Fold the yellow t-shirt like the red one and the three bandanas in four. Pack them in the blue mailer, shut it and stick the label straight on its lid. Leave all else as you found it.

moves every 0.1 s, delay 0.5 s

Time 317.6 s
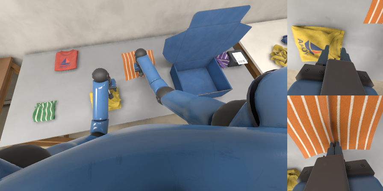C566 R496698384499600505599500517007e530633308 L447679338497599514598500520040e447649255

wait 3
R501504500
hold
R501503499
hold
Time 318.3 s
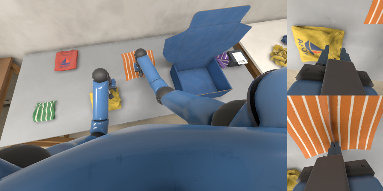C566 R496698384499600505599500517002e530633308 L447679338497599514598500520040e447649255

hold
hold
hold
R501502498 L500500502
R502500496 L500500505
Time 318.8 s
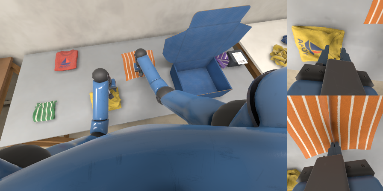C566 R496698384499600505599500517002e530633308 L447679338497599514598500520040e447649255

R503498492 L501500507
R503496488500501500500 L502500509
R503497482 L503500510
R505498477499500500500 L504500510
R506499473 L505501509500501500500
R506500472499499500500 L506501508
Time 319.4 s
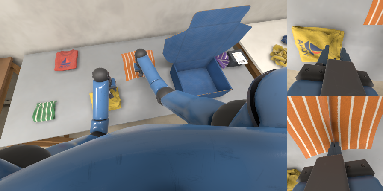C566 R497698383499600505599500517002e530634307 L447679339497599514598500520040e447649256

R506500471498499499500 L506501507
R505500471 L506500507
R505500471 L507500507
R506500471 L507501507
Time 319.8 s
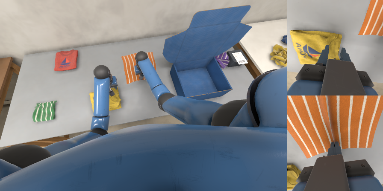C566 R498697375499600505599500516002e533639300 L448679343497599514598500520040e447648260

R506500471499500500500 L508501508
R506500471 L509501508
R506500471499499500500 L511501509
R506500471 L513502510
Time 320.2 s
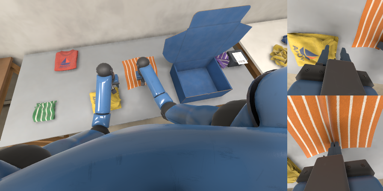C566 R501697362500600503599500517002e536644289 L451680346497599514598500520040e448647263

R506500472499500500500 L516503511
R506500472 L519504512499500499500
R506500472499499500500 L522505513
R505501472 L523506514
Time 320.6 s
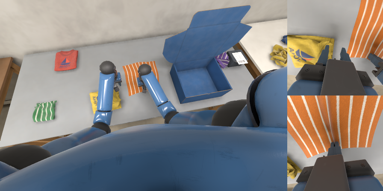C566 R503697350499600503599500517002e541648278 L455680350497599514598500520040e449646266

R505501474 L525507514500500500500
R505500475499500500500 L525507513
R505500477 L525506513
R504501480499499500500 L525507513
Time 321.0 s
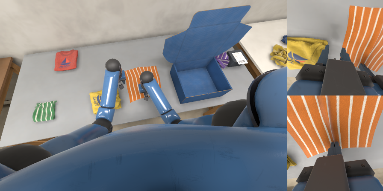C566 R506697337500600502598500518002e546650268 L462682355497599513598500520040e451644271

R503501483 L525507512499500500500
R503500485 L526507511
R503500486 L526507511500500499500
R503501487499500500500 L525508510
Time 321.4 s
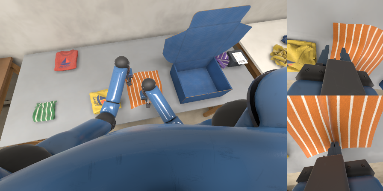C566 R508697327500600501598500519002e552651259 L471685360497599512598500520040e456641277

R502501489 L524507509
R501501491 L522506508499500500500
R501501494 L518505507
R501501496 L514504505
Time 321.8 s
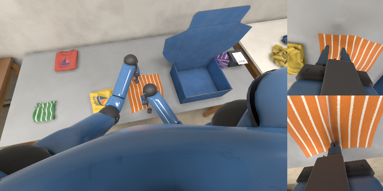C566 R510697317500600500598500520002e556651253 L483688366497599511598501520040e461637284

L509503503
L505502502
hold
L501500500
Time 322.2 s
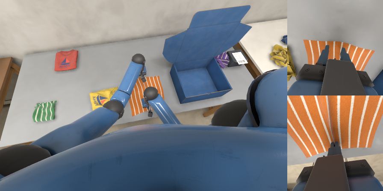C566 R511697313500600500598500520002e558650250 L494692370497599510598501520040e467631290

hold
hold
hold
hold
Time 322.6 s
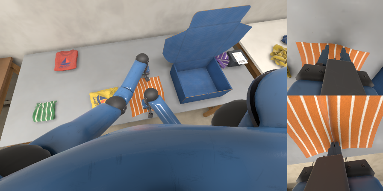C566 R511698312500600500598500520002e559650249 L498693372497599510598501520040e469628293

hold
L499499499
hold
L499500500
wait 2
L500501500
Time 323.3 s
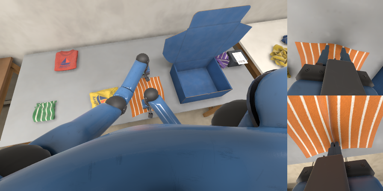C566 R511698312500600500598500520002e559650249 L499693372498599510598500520040e470628293

L500502499
L500505498
L500508498
L500507499
L500504499
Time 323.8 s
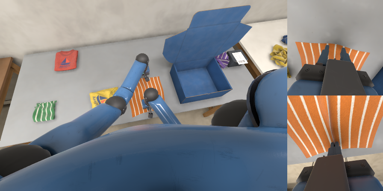C566 R511698312500600500598500520002e559650249 L498693372498599510598500520040e469628292

hold
hold
hold
L500500500
